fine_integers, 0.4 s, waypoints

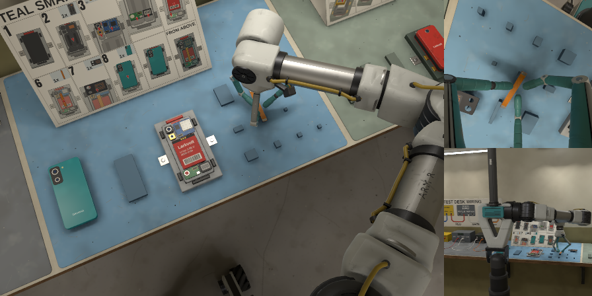R 509 -354 -4, -11 0 -99, 10 100 -1, 22, tips 0 -17 168, 15 9 168, -15 9 167. Base. Camera 115 -80 993, 33 -14 -93, -42 -91 -1
50870,-35434,-402,-1474,-30269,129,2169,0,-1741,16769,1452,879,16752,-1507,859,16742,0,0,0

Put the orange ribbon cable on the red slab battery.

50723,-35409,-1284,-1527,-30225,228,2203,0,-1593,16767,1361,789,16758,-1420,812,16748,11,6,0
